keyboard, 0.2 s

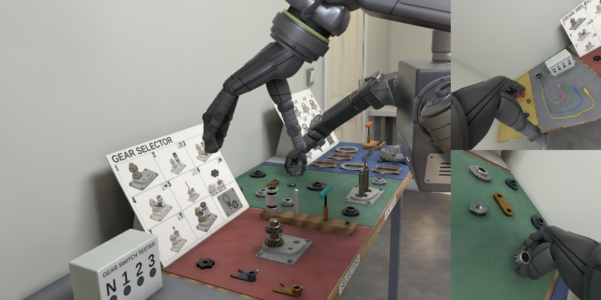R 243 502 1590, 0 100 0, -99 0 12, 25, tips 12 20 105, 20 56 105, 5 57 105, -8 34 55, -18 33 49. L 30 118 501, 0 100 0, 97 0 -25, 81, tips 13 10 103, 18 -89 104, 3 -90 105, -11 -90 102, -24 -88 86. Base. Camera 514, -1 24 97, 100 6 0

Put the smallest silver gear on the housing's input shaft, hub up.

R> d1 x16 thumb 1 4 -1 index 0 -2 0 middle 0 -2 0 ring 0 0 -1 little 1 0 -1
